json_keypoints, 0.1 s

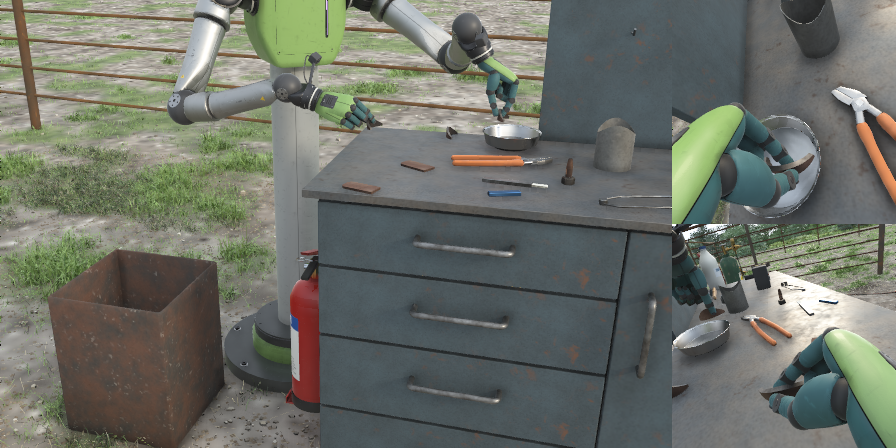R 512 23 958, -4 81 -59, 95 21 22, 0, tips 15 40 124, 17 55 126, 7 45 62, -10 43 56, -22 41 51. L 648 319 983, 8 -13 -99, -37 -93 9, 0, tips 15 -40 124, 16 -56 125, 6 -45 63, -10 -43 56, -22 -42 51. Camera 2200 -747 1409, -86 35 -37, 37 93 0
{"right": {"points": [516.6, -73.7, 1028.6, 502.1, 21.2, 955.9, 521.1, 25.3, 960.3], "thumb": [14.8, 40.0, 124.5], "index": [16.5, 55.4, 125.5], "middle": [6.6, 44.9, 62.3], "ring": [-10.1, 43.3, 55.8], "little": [-21.9, 41.4, 50.9]}, "left": {"points": [638.0, 335.0, 1101.4, 644.1, 310.2, 983.7, 651.5, 328.7, 981.9], "thumb": [15.2, -40.2, 123.6], "index": [16.1, -55.8, 125.2], "middle": [6.4, -44.9, 63.0], "ring": [-10.0, -43.1, 55.7], "little": [-22.0, -41.9, 50.6]}}

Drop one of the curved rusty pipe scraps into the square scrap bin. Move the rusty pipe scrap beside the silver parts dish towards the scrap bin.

{"right": {"points": [494.2, -120.3, 1019.7, 479.2, -25.3, 947.2, 498.3, -21.1, 951.5], "thumb": [16.1, 52.5, 119.9], "index": [18.1, 44.5, 121.3], "middle": [6.5, 44.3, 62.9], "ring": [-10.2, 43.5, 55.6], "little": [-21.5, 41.4, 50.9]}, "left": {"points": [614.5, 294.6, 1100.6, 617.2, 270.0, 982.8, 627.4, 287.5, 981.1], "thumb": [15.8, -49.3, 120.8], "index": [18.1, -45.5, 121.7], "middle": [6.3, -44.3, 63.5], "ring": [-10.4, -42.5, 55.8], "little": [-21.6, -41.9, 50.5]}}
